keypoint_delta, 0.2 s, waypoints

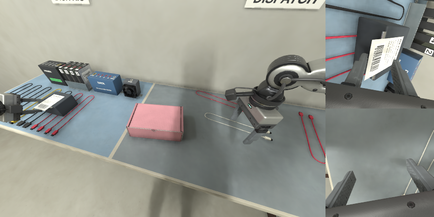R 270 333 237, 0 100 0, 0 0 100, 90. L -612 391 414, 22 62 76, 18 -79 59, 42. Base. Head 0 45. Camera 483, 0 71 71, 100 0 0

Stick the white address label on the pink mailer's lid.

R500500499497500501501500501 L501500500492534476507468525 B500500500
